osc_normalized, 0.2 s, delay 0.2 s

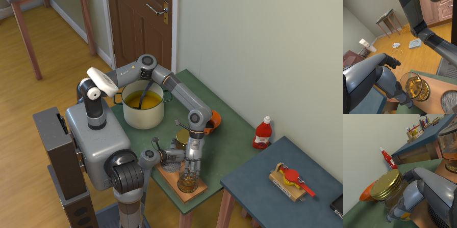R 466 34 62, 77 54 -35, 57 -82 -1, 96, tips 17 -13 122, 29 105 124, 6 107 125, -18 107 121. L 378 -150 200, -2 2 -100, 56 83 1, 96, tips 17 13 122, 29 -105 124, 6 -107 124, -18 -107 121. Base. Camera -177 -966 1644, 32 57 -75, 88 -48 1

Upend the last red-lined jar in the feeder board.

[-0.003, 0.005, 0.000, 0.000, 0.000, 0.000, -0.53, 0.000, 0.081, 0.014, 0.003, -0.007, 0.008, 0.000, 0.010, -0.002, -0.004, 0.007, -0.002, 0.000, 0.000, 0.000, 0.000, 0.000, 0.000, -1.00, 0.000, 0.000, 0.000, 0.000, 0.000, 0.000, 0.000, 0.000, 0.000, 0.000, 0.000, 0.000, 0.000, 0.000, 0.000]
